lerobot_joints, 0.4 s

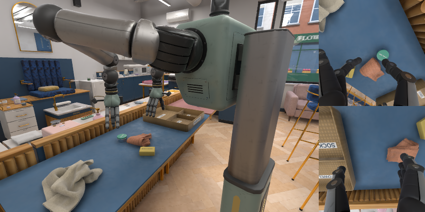R joints 111 19 -117 117 -64 9 82, 436 -64 154, 1 0 -100, -24 97 0, 126, tips 0 -76 145, 23 74 147, 0 74 147, -23 74 147. L joints 109 40 -119 113 -70 6 -50, 485 207 145, 1 1 -100, 85 -53 0, 49, tips 0 34 145, 23 -103 129, 0 -32 147, -23 -101 131. Torso joints 817. Base. Camera -222 573 437, 68 -68 -27, -71 -71 0
{"right_j1.pos": 111.5, "right_j2.pos": 19.0, "right_j3.pos": -116.8, "right_j4.pos": 117.1, "right_j5.pos": -63.6, "right_j6.pos": 8.7, "right_j7.pos": 81.8, "right_grip.pos": 100, "right_thumb_x.pos": 0.0, "right_thumb_y.pos": -75.8, "right_thumb_z.pos": 144.9, "right_index_x.pos": 23.0, "right_index_y.pos": 74.3, "right_index_z.pos": 146.5, "right_middle_x.pos": 0.0, "right_middle_y.pos": 73.6, "right_middle_z.pos": 146.7, "right_ring_x.pos": -23.0, "right_ring_y.pos": 74.3, "right_ring_z.pos": 146.5, "left_j1.pos": 109.2, "left_j2.pos": 39.6, "left_j3.pos": -118.7, "left_j4.pos": 113.5, "left_j5.pos": -69.6, "left_j6.pos": 6.4, "left_j7.pos": -50.4, "left_grip.pos": 39, "left_thumb_x.pos": 0.0, "left_thumb_y.pos": 33.9, "left_thumb_z.pos": 144.7, "left_index_x.pos": 23.0, "left_index_y.pos": -103.1, "left_index_z.pos": 128.8, "left_middle_x.pos": 0.0, "left_middle_y.pos": -32.4, "left_middle_z.pos": 146.5, "left_ring_x.pos": -23.0, "left_ring_y.pos": -101.1, "left_ring_z.pos": 130.6, "t1.pos": 817.0, "forward.pos": 0.0, "left.pos": 0.0, "turn_left.pos": 0.0}

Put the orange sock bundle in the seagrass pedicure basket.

{"right_j1.pos": 108.6, "right_j2.pos": 1.7, "right_j3.pos": -111.7, "right_j4.pos": 106.4, "right_j5.pos": -64.4, "right_j6.pos": 11.2, "right_j7.pos": 90.0, "right_grip.pos": 100, "right_thumb_x.pos": 0.0, "right_thumb_y.pos": -75.7, "right_thumb_z.pos": 144.4, "right_index_x.pos": 23.0, "right_index_y.pos": 74.0, "right_index_z.pos": 146.7, "right_middle_x.pos": 0.0, "right_middle_y.pos": 73.4, "right_middle_z.pos": 146.8, "right_ring_x.pos": -23.0, "right_ring_y.pos": 74.0, "right_ring_z.pos": 146.7, "left_j1.pos": 109.3, "left_j2.pos": 47.1, "left_j3.pos": -120.5, "left_j4.pos": 108.3, "left_j5.pos": -71.3, "left_j6.pos": 6.3, "left_j7.pos": -41.1, "left_grip.pos": 39, "left_thumb_x.pos": 0.0, "left_thumb_y.pos": 33.8, "left_thumb_z.pos": 144.8, "left_index_x.pos": 23.0, "left_index_y.pos": -102.4, "left_index_z.pos": 129.3, "left_middle_x.pos": 0.0, "left_middle_y.pos": -33.0, "left_middle_z.pos": 146.6, "left_ring_x.pos": -23.0, "left_ring_y.pos": -102.9, "left_ring_z.pos": 128.8, "t1.pos": 817.6, "forward.pos": -0.1, "left.pos": -0.2, "turn_left.pos": 0.0}
